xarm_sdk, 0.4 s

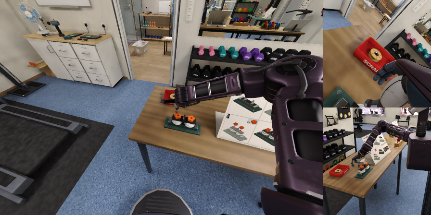R 543 -53 84, 0 0 -100, 99 -10 0, 37, tips 13 18 104, 20 68 105, 5 68 105, -8 34 56, -18 33 50. Base. Camera 132 5 525, 68 5 -73, 7 -100 0
arm.set_servo_cartesian([542.6, -53.1, 83.5, -179.7, 0.0, 84.2])
arm.set_gripper_position(395)
arm.move_thumb(12.7, 18.1, 104.2)
arm.move_index(19.8, 68.0, 105.1)
arm.move_middle(5.0, 68.2, 105.2)
arm.move_ring(-8.2, 33.6, 55.6)
arm.move_little(-17.6, 32.9, 49.6)
base.move(0.0, 0.0, 0.0)

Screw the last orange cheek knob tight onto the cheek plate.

arm.set_servo_cartesian([541.5, -66.6, 82.3, -179.7, 0.1, 86.3])
arm.set_gripper_position(522)
arm.move_thumb(6.0, 5.6, 103.1)
arm.move_index(19.8, 68.3, 105.0)
arm.move_middle(5.0, 67.9, 105.1)
arm.move_ring(-8.3, 33.8, 54.9)
arm.move_little(-17.9, 33.3, 49.2)
base.move(-0.2, 0.0, 0.0)
